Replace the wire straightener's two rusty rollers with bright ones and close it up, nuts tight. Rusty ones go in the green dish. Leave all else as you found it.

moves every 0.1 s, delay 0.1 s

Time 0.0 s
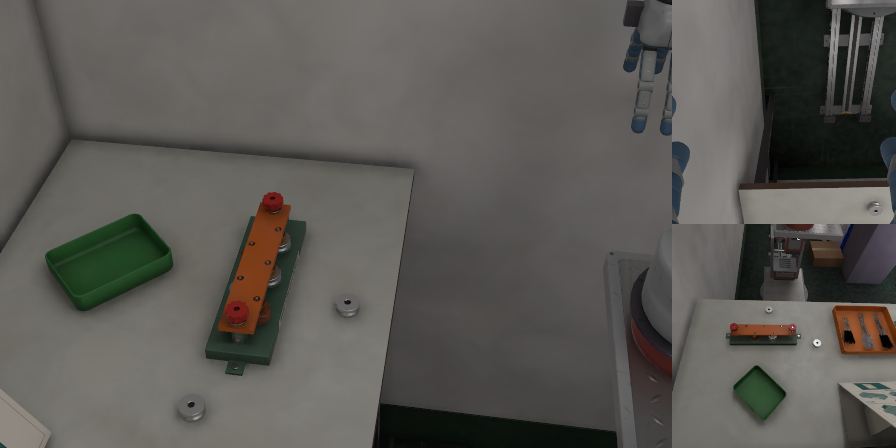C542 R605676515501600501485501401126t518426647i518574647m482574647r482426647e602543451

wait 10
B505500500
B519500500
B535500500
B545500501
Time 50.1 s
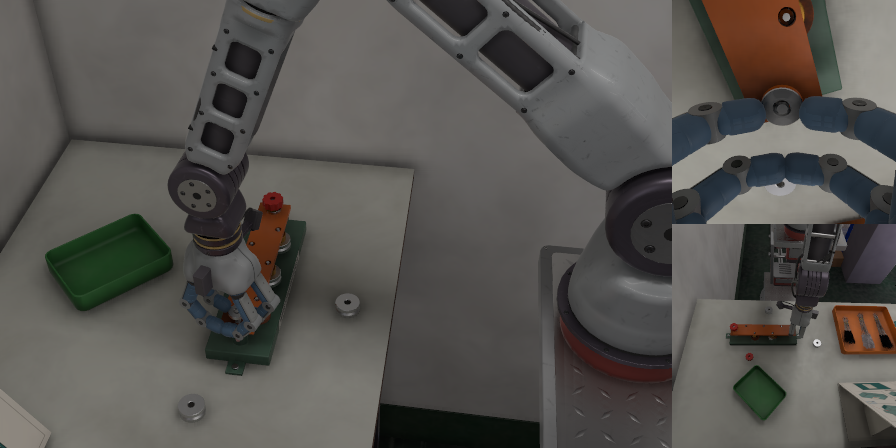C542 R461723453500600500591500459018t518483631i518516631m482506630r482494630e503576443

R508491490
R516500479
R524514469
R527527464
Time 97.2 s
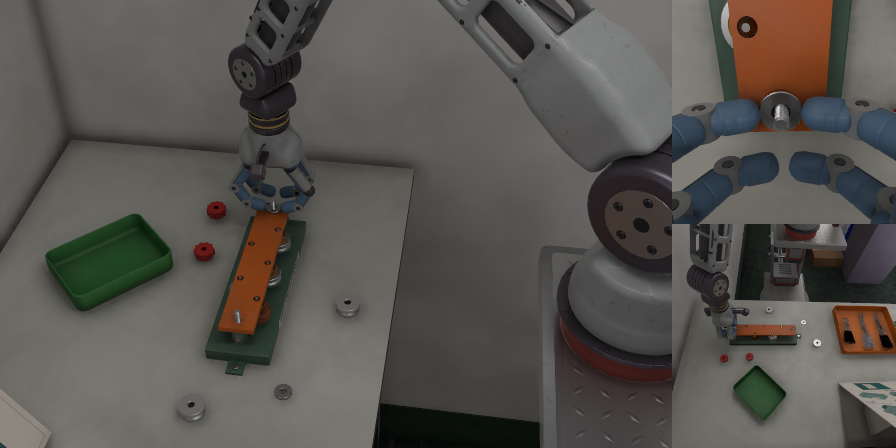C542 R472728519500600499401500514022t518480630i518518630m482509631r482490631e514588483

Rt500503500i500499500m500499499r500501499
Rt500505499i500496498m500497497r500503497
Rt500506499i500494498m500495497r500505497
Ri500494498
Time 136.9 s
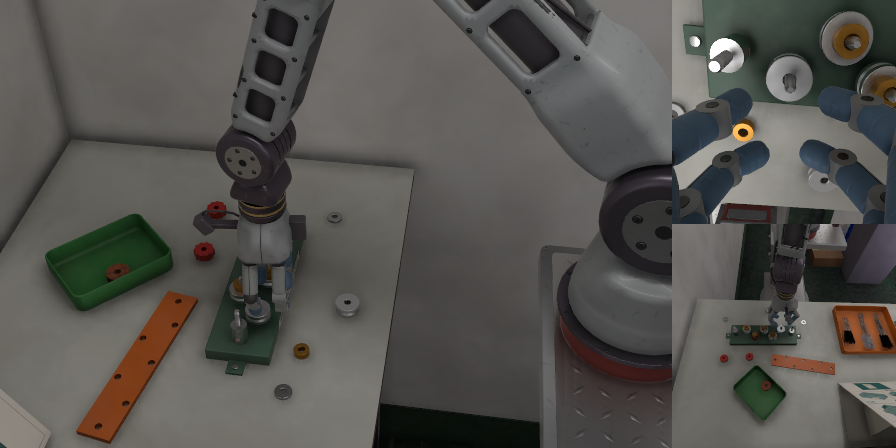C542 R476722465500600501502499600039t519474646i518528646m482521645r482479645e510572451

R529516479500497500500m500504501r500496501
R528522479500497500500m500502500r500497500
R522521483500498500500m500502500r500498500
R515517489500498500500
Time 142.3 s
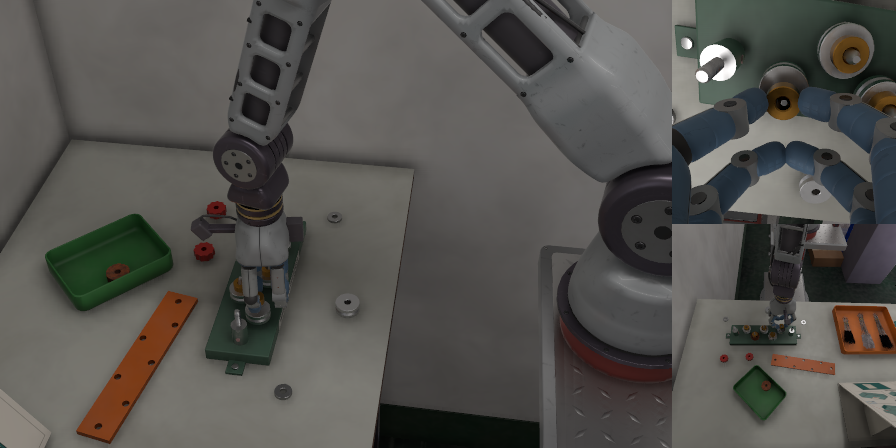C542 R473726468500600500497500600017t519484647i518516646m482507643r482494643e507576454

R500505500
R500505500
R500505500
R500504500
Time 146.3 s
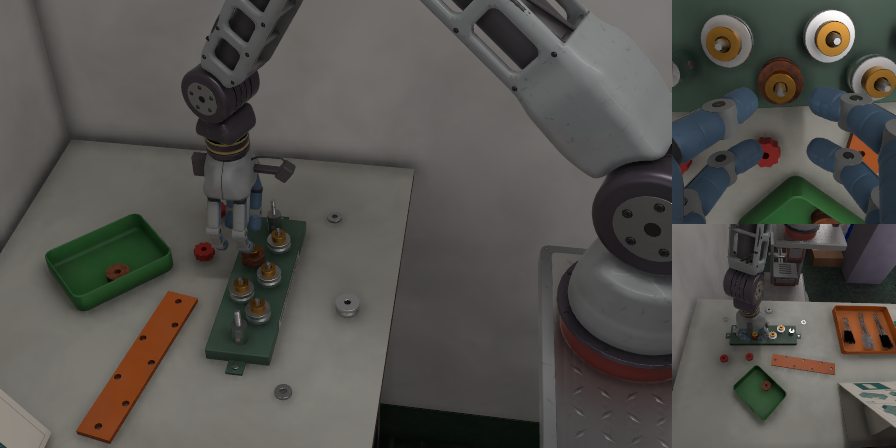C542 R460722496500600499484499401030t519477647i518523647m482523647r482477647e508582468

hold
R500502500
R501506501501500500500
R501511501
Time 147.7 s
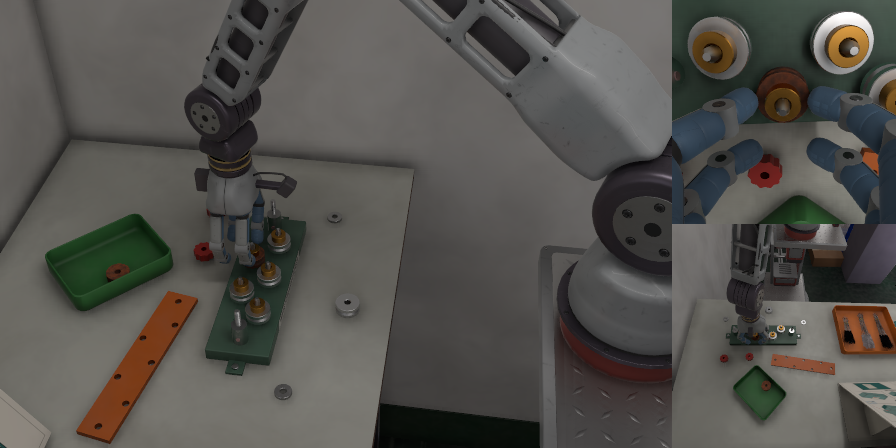C542 R461729496500600500484500401027t519478647i518522647m482522647r482478647e505587470

Rt500506500i500494500m500495500r500505500
Rt500505500i500494500m500495500r500505500
Rt500501499i500499499m500495500r500505500
Rt500505498i500493497m500495498r500504498
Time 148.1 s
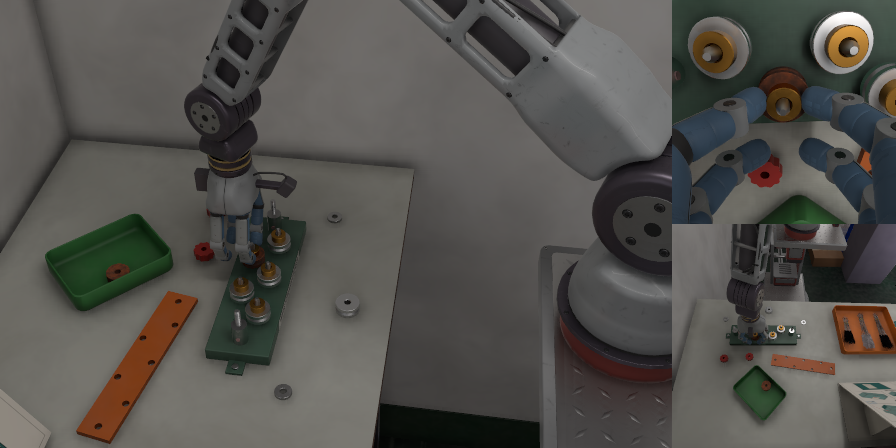C542 R461729496500600500484500401019t519483648i518518648m482517647r482483647e505587470

Rt500509496i500487495m500491496r500509496
R500499500t500512495i500483493m500488494r500512494
R500494500r500509496
R500489500t500513495i500482493m500494498r500506498
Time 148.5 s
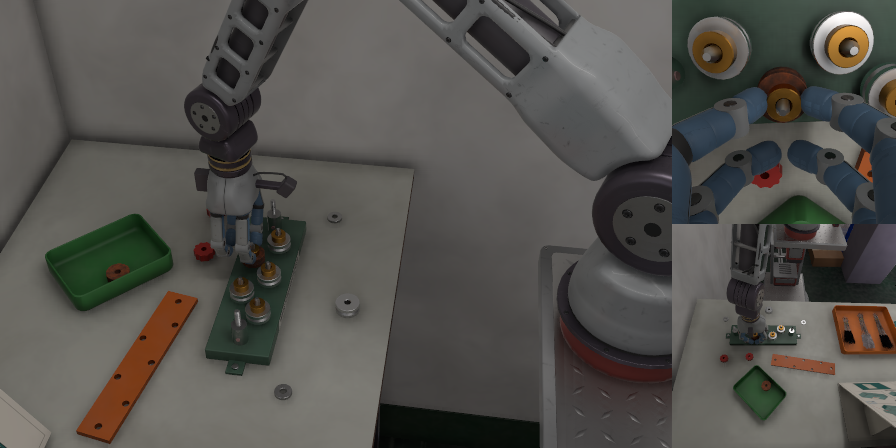C542 R461729496500600500484500401018t519484647i518518647m482507643r482493643e505586470

R500484500
R498483502
R492484510
R483487521
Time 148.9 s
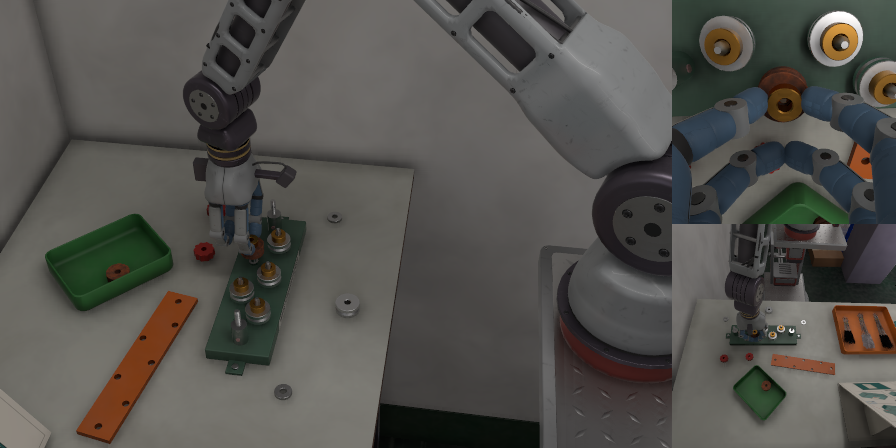C542 R460722497500600500484500401016t519485646i518517647m482506643r482494643e508583469

R472495535
R464504545
R461513550
R461517549500500501500
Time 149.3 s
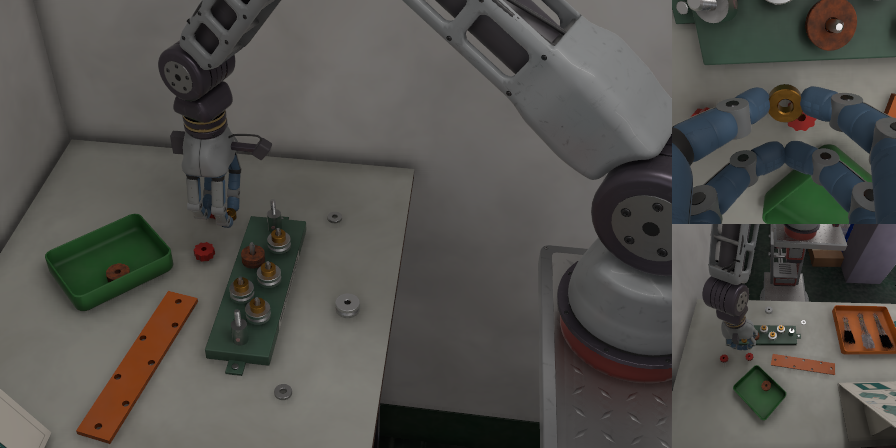C542 R448721512501600500484500401016t519485646i518517647m482506643r482494643e503595476

R464522546
R467525541
R476527530
R485526520
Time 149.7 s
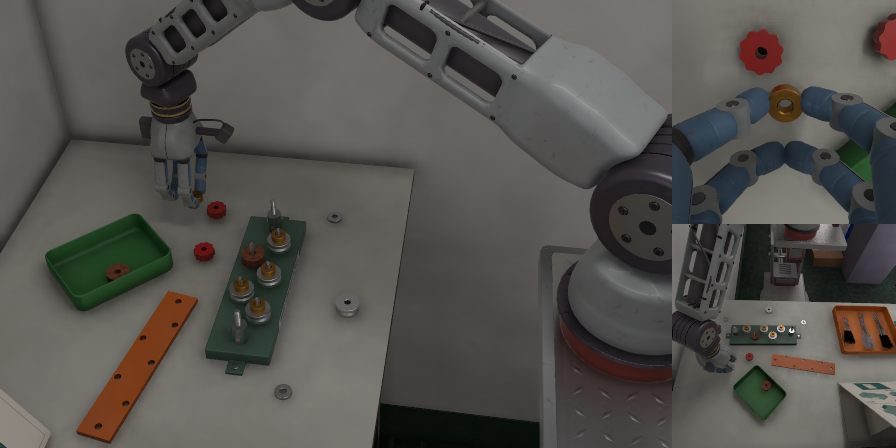C542 R434730530501600500484500401016t519485646i518517647m482506643r482494643e498619485

R492520509
R497515503
R499507500
hold
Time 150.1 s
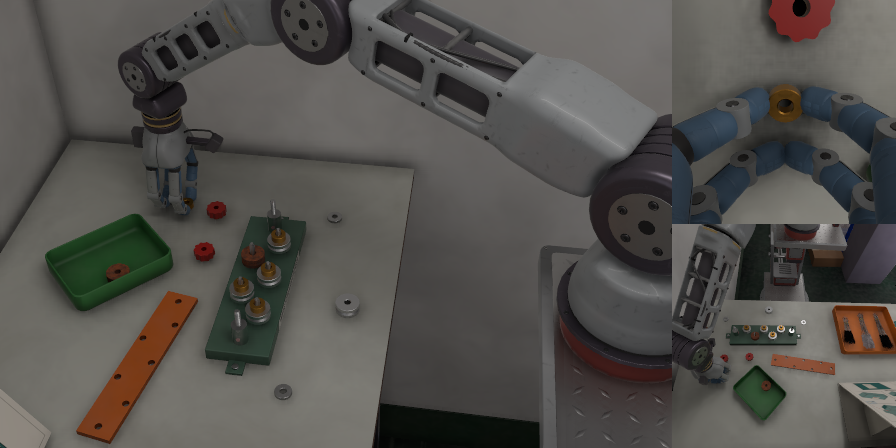C542 R431738534500600500484500401016t519485646i518517647m482506643r482494643e496627486

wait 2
Rt500506498i500491497m500498499r500502499
R500500500t500501500i500499500m500499500r500501500
Rt500499500i500501500m500501500r500499500
R500499500
R500494500t500499500i500501500m500501500r500499500
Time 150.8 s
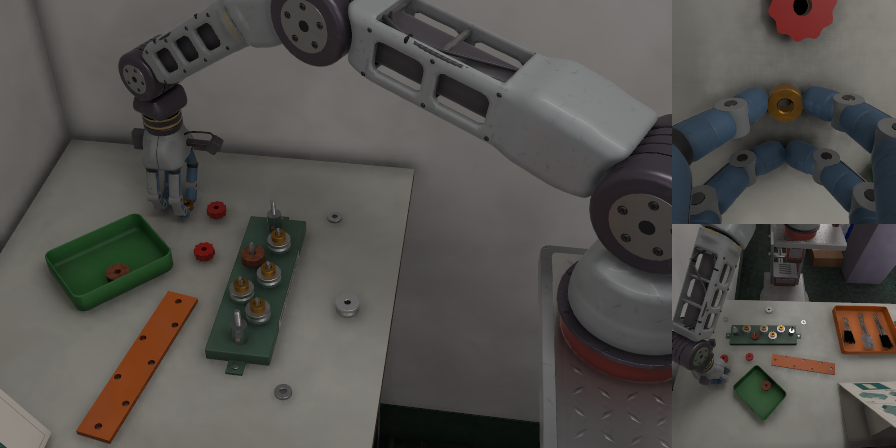C542 R431738534500600500484500401020t519483647i518519647m482507643r482492643e496627486

R501487499m500502500r500498500
R506478493t500495499i500505499m500506500r500494500
R512473484t500492500i500508500m500513502r500487502
R521472473t500490500i500509500m500516503r500484503
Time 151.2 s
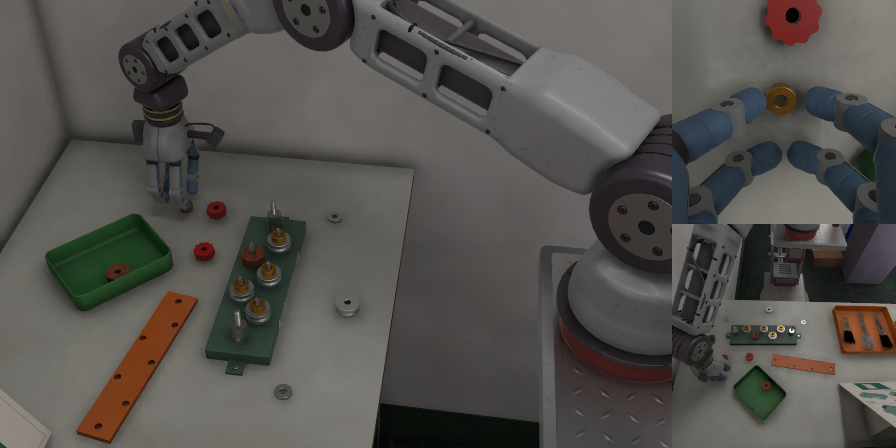C542 R433730531500600500484500401028t519479646i518523647m482513644r482487644e498616484

R529475464i500505500m500513502r500487502
R534480458m500509502r500492502
R535485456r500496501
R534491457
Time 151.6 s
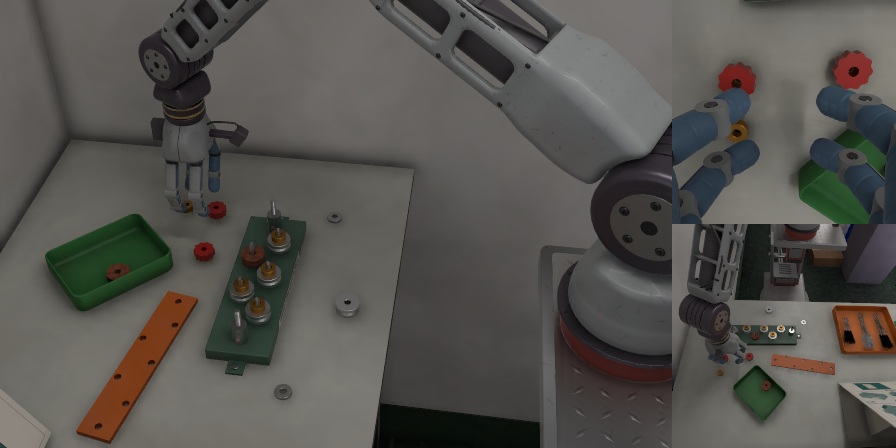C542 R444722517499600500484500401040t519472647i518528647m482526646r482475646e502599478

R532494460m500501500r500498500
R528498466r500499500
R522500472
R516503480
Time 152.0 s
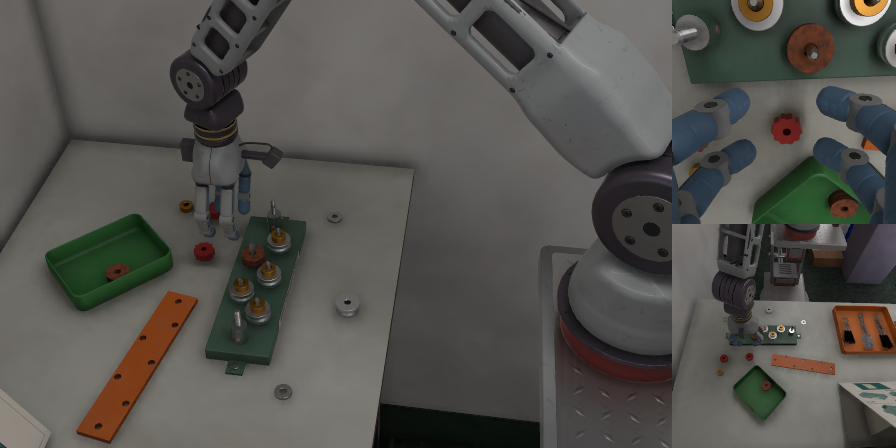C542 R458720500499600500484500401040t519472647i518528647m482527647r482473647e508583469

R511504486
R506503493
hold
hold
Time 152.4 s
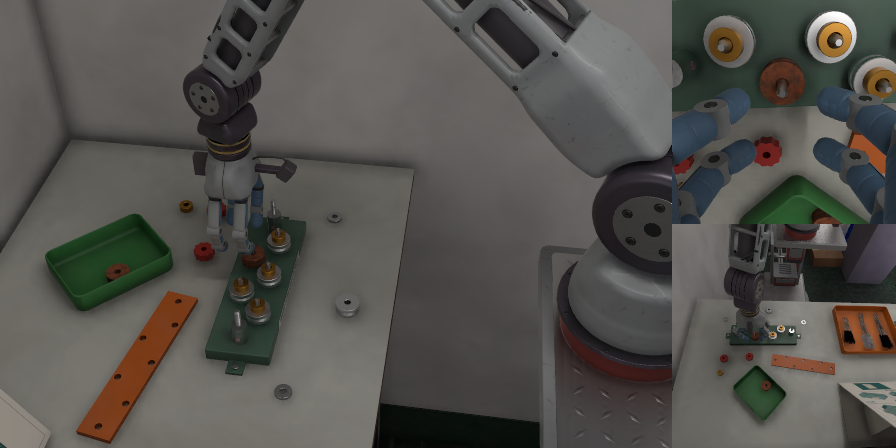C542 R461722496500600500484500401040t519472647i518528647m482527647r482473647e508582468

hold
R499503500500500499500
R499506500
R500511500
R500514501
R500517501
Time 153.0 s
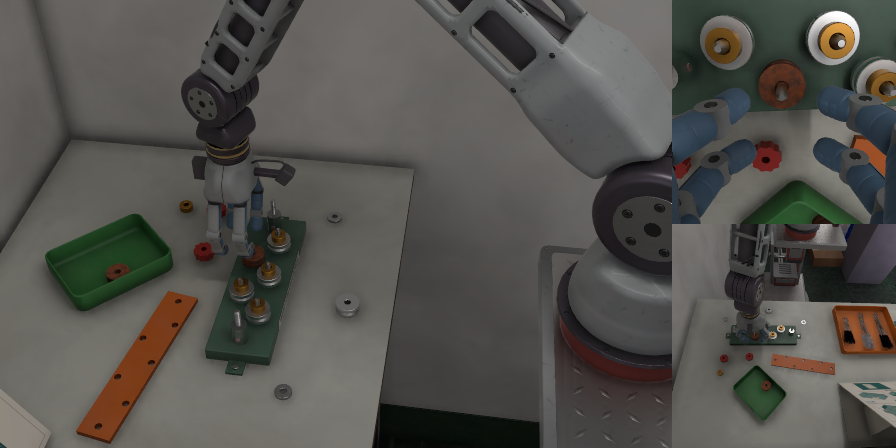C542 R461725496501600500484500401040t519472647i518528647m482527647r482473647e506585469

R500518500
R500514500
R500511500
hold
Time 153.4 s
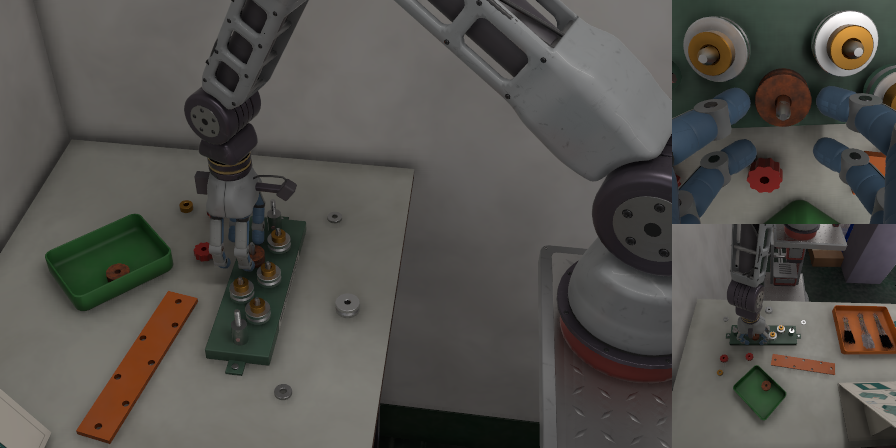C542 R461731496501600500484500401040t519472647i518528647m482527647r482473647e504589470

R500502500
hold
hold
Rt500504500i500496500m500496500r500504500
Rt500505500i500495500m500495500r500505500
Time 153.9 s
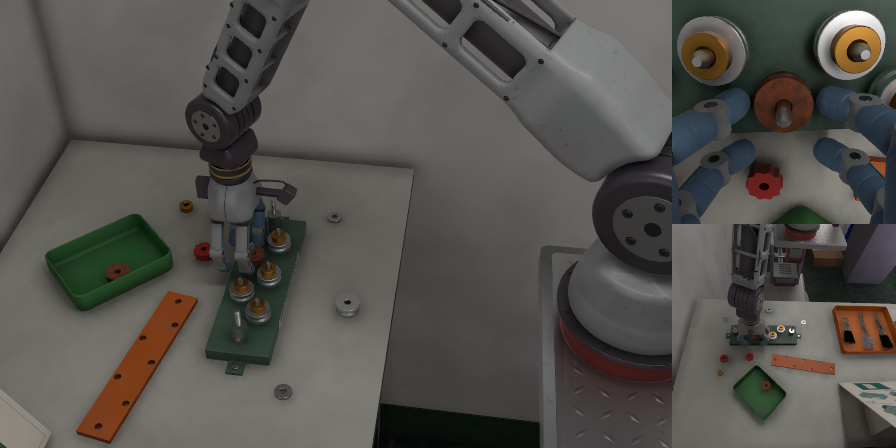C542 R461732496500600500484500401039t519473647i518527647m482527647r482473647e504589471

Rt500505500i500495500m500495500r500505500
Rt500505500i500495500m500495500r500505500
Rt500503499i500496499m500497499r500503499
Rt500506497i500491497m500493497r500507497
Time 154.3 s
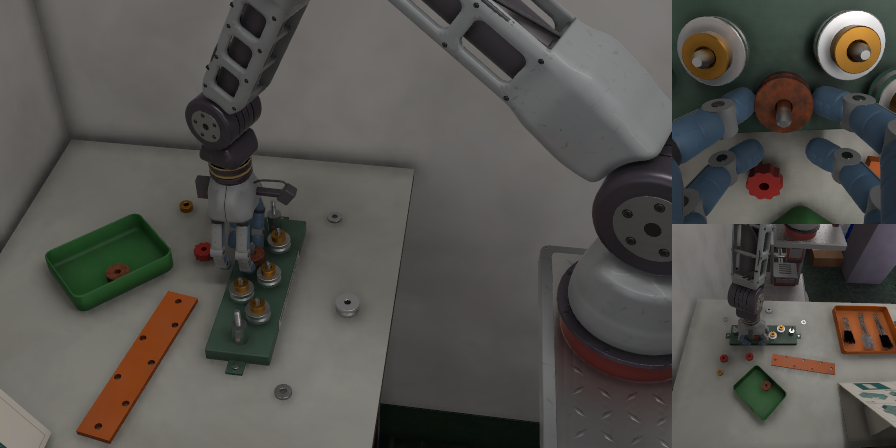C542 R461732496500600500484500401032t519477647i518524647m482521647r482479647e504589471

Rt500509497i500486495m500489496r500511496
Rt500510497
R500497500i500486496m500493498r500507498
R500490500t500510497
